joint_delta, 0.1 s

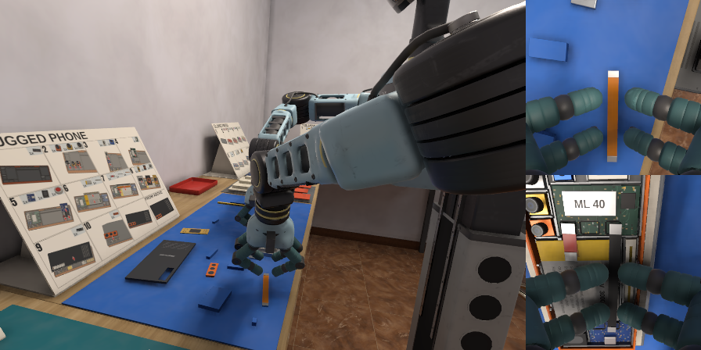R joints 90 16 -113 102 -95 67 -92, 386 -6 11, 0 0 -100, 100 -2 0, 6, tips 19 -11 109, 19 11 109, -19 11 109, -19 -11 109. L joints 83 81 -110 137 -105 56 -112, 322 203 30, 6 -30 -95, -98 -20 0, 15, tips 19 15 109, 19 -15 109, -19 -16 109, -19 16 109. Torso joints 654. Base. Camera 238 708 326, 20 -96 -21, -97 -21 6

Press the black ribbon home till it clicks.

R504501503503504504501500t500500500i500500500m500500500r500500500 L500500500500500500500501t500500500i500500500m500500500r500499499 B500500500
